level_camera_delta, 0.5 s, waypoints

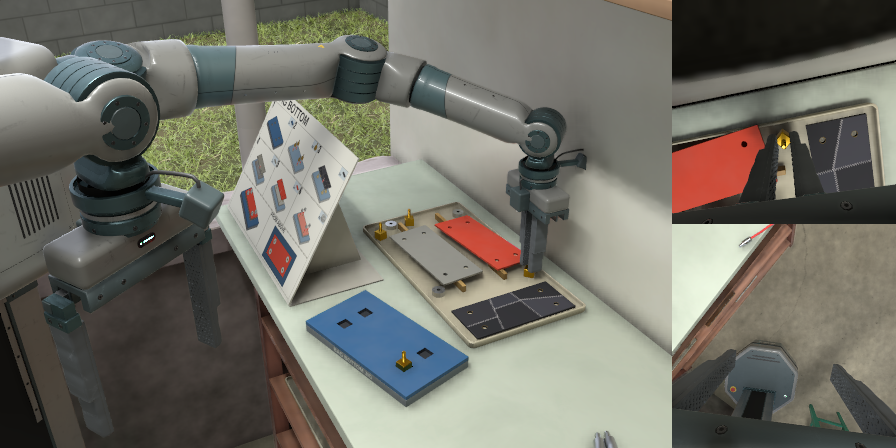R -190 457 531, 0 100 0, -56 0 -83, 128. L 322 773 1169, 0 100 0, 33 0 -94, 16. Camera 809, -3 50 87, 100 5 0

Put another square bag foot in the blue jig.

R500500500 L500488499500500500484
